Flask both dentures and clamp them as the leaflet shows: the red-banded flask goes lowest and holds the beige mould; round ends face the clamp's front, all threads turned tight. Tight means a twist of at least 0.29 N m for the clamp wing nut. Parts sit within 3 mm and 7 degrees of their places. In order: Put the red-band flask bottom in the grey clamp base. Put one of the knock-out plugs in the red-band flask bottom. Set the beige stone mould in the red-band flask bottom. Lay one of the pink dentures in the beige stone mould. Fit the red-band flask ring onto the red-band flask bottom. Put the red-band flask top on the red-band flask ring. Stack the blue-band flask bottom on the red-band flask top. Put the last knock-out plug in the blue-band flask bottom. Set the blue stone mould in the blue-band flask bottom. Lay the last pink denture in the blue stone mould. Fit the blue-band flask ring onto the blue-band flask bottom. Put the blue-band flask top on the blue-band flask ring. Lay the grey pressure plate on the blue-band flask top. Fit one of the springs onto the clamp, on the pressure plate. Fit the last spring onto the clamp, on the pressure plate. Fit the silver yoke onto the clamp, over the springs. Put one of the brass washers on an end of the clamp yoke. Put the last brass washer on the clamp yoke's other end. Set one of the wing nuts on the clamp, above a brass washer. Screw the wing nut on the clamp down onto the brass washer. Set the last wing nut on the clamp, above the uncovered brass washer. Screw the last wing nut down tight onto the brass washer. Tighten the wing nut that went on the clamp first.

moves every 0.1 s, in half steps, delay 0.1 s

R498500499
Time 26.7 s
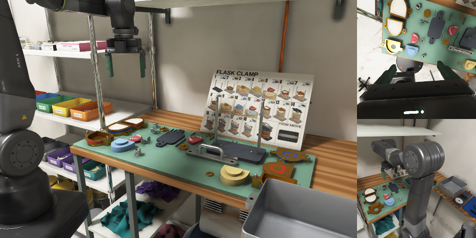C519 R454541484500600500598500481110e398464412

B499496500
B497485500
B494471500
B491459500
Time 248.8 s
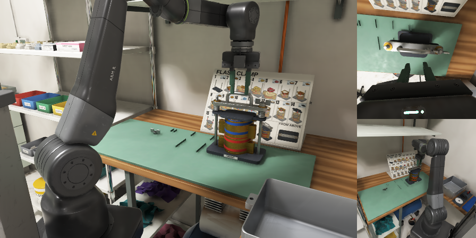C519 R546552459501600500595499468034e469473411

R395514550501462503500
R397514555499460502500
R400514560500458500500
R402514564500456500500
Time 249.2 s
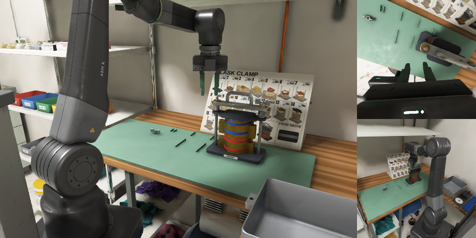C519 R523556470500600500600500497034e458469410

R407514568502454501500
R409516573501454503500
R414516577499452502500
R417516581500450500500
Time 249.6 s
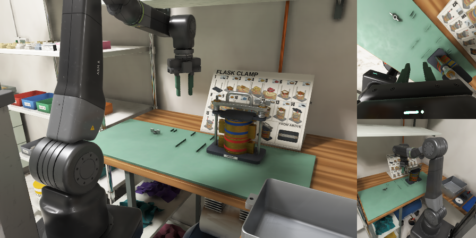C519 R502559485500600500595500531034e452469414

R418516583502450501500
R423518583502450501500
R431538578502452501500
R440562568502456501500
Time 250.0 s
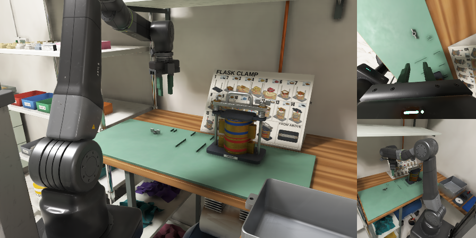C519 R487562501500600499580500560034e448473424

R455584553502464501500
R468600535502472501500
R482604518500482500500
R492598508500488500500
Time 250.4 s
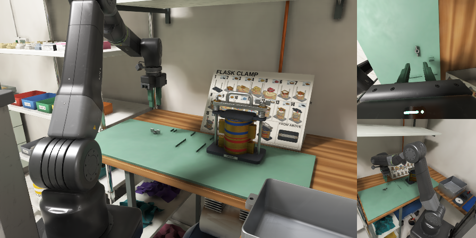C519 R474581515500600500556500583034e446479438

R497574501502494501500
R498546499502496501500
R499522497
hold
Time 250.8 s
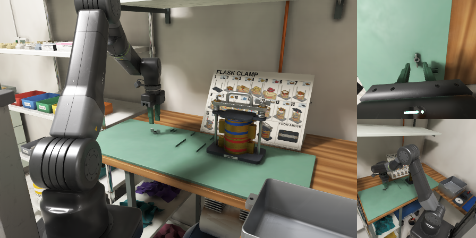C519 R473596517500600500551500586034e446485446

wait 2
R501498498
hold
R503498499
hold
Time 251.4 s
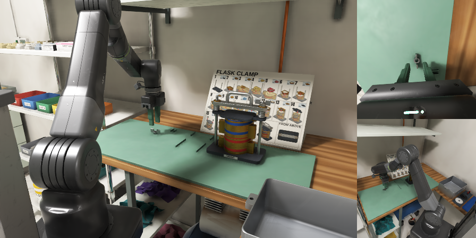C519 R473598517500600500550500587034e446485446

hold
hold
R499512497
R501528498
R501540498500502500500
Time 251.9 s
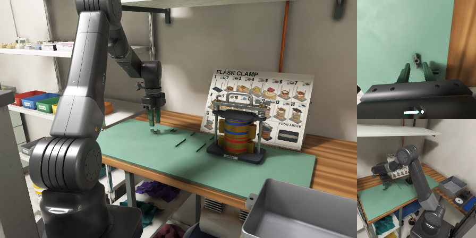C519 R473600517500600500550500587034e447486447

R501544498
R499536497
R499524497
R499510497
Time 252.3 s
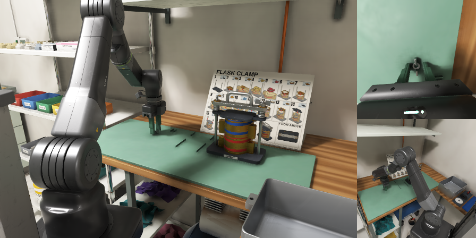C519 R473609517500600500551500586034e447489451

hold
hold
R500498500500500500466
hold
hold
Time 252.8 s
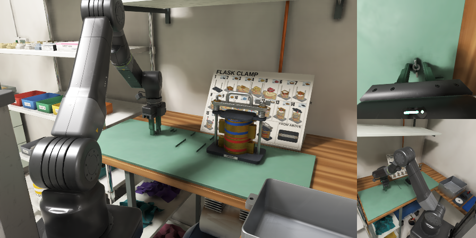C519 R473610517500600500551500586034e447490452

hold
hold
hold
R499498497
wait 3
R501482498
R504462495
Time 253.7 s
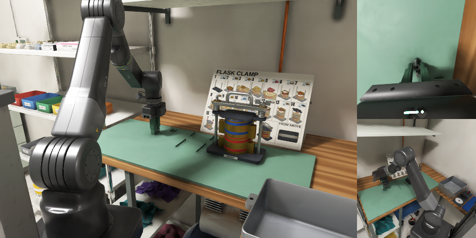C519 R473610517500600500551500586019e447490452

R519450486500504500500
R537444474500508500500
R555434462500512500500
R567426454500516500500
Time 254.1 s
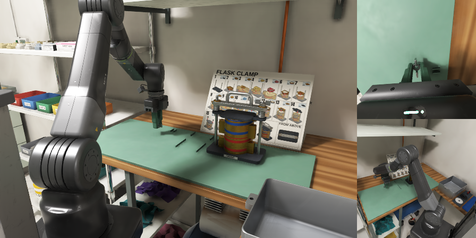C519 R477600514500600500553500585019e449485446

R573422450500520500500
R574424451500522500500
R575426449498522499500
R578428448498524499500
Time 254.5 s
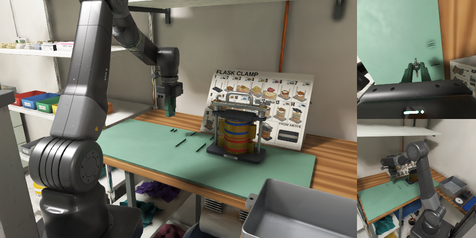C519 R493584504500600501565500576019e454478434

R578430448500526500500
R579432446500526500500
R581434445498528499500
R581438445498532499500
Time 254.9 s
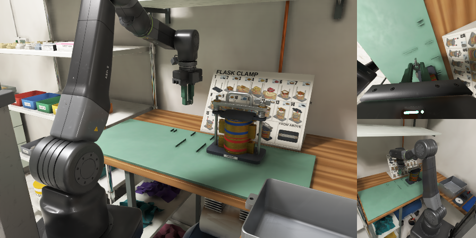C519 R510568493499600500578500562019e458475424

R579442446501532498500
R576446447501530498500
R561460458498526499500
R541476469498520499500
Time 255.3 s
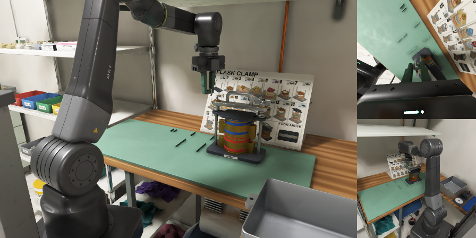C519 R528556482500600501591500542019e464474419

R519500484500514500500
R505516493500510500500
R498514499
hold
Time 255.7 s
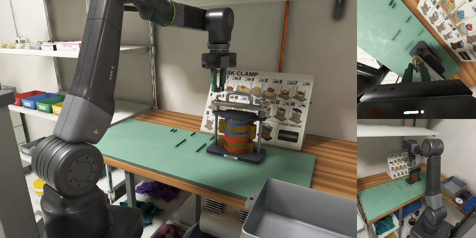C519 R534555478500600500595500531019e466474419

R496498498
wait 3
R496498498
R494498498
hold
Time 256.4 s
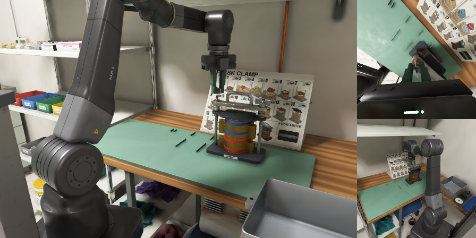C519 R534556478500600500595500531019e466474419

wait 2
R498500499
R498504499
R498508499
R498510499
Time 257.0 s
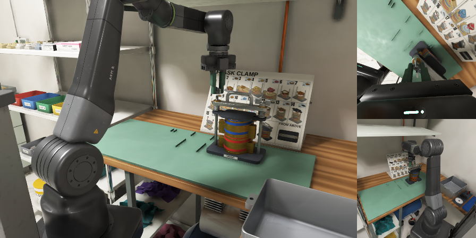C519 R534556478500600500595500531019e466474419

R497510497
R497510497
R496508498
R498508499
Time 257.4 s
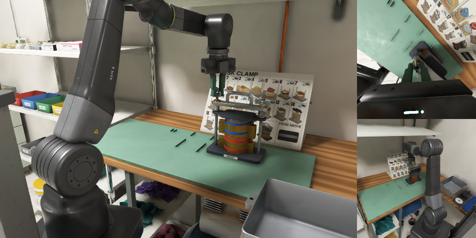C519 R534559478500600500595500531019e467475419

R498508499
R499506497
hold
hold
